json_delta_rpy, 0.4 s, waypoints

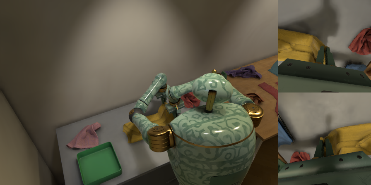R 399 21 118, 2 -13 -99, -13 98 -13, 9. L 553 48 120, 3 -13 -99, 14 -98 13, 7. Base. Camera -498 451 1152, 75 -16 -64, -26 -96 -6

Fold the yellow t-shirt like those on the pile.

{"right": {"position": {"x": -0.2, "y": 3.2, "z": 2.5}, "rotation": {"roll": -0.1, "pitch": -0.2, "yaw": 0.0}}, "left": {"position": {"x": -0.2, "y": 2.5, "z": 2.9}, "rotation": {"roll": -0.3, "pitch": 0.2, "yaw": -0.1}, "grip": 0.05}, "base": {"forward": 0.0, "left": -0.1, "turn_left": 0.0}}
